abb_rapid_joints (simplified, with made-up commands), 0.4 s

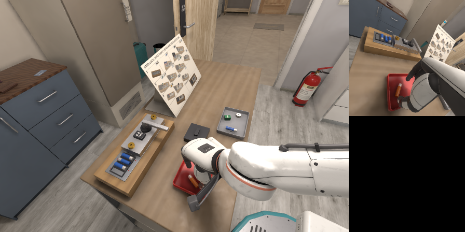R joints -10 -9 130 -53 42 59, 543 14 54, 1 -1 -100, 86 -50 2, 37, tips 22 26 177, 21 107 178, 9 61 100, -14 58 86, -31 56 79. Torso joints 385. Base. Camera 444 241 581, 41 -58 -70, -85 -53 -7
MoveAbsJ [-10.2,-8.5,129.5,-53.1,41.8,59.5], v10, fine, tool0;
g_MoveTo 36.8;
Set_thumb [21.6,26.1,176.7];
Set_index [20.8,107.3,178.1];
Set_middle [9.2,61.2,100.2];
Set_ring [-13.9,57.8,86.3];
Set_little [-30.7,55.9,78.6];
Set_torso [384.5];
Set_base [0.0,0.0,0.0];

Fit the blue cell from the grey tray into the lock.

MoveAbsJ [-10.3,-6.5,126.3,-59.4,54.9,70.3], v100, fine, tool0;
g_MoveTo 37.3;
Set_thumb [21.8,26.3,176.8];
Set_index [20.8,107.7,178.0];
Set_middle [9.2,62.2,105.2];
Set_ring [-13.9,57.7,90.5];
Set_little [-29.7,55.5,81.5];
Set_base [-0.2,0.2,0.0];
